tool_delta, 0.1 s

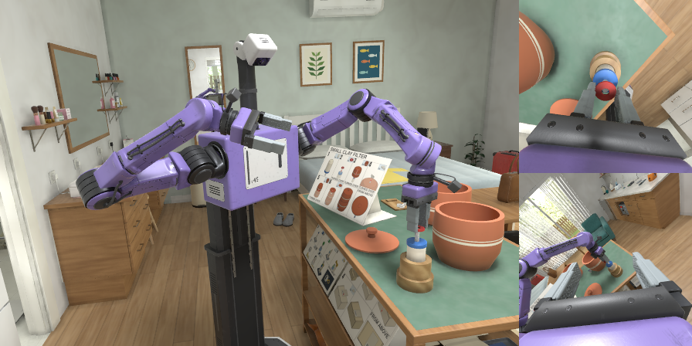R 50 128 856, 95 29 -14, -25 40 -88, 94. L 425 414 924, -1 100 1, -84 0 -54, 36. Base. Camera 601, -1 25 97, 100 6 0

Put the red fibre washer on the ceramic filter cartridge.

R500500500 L500500516500500500464 B500500500
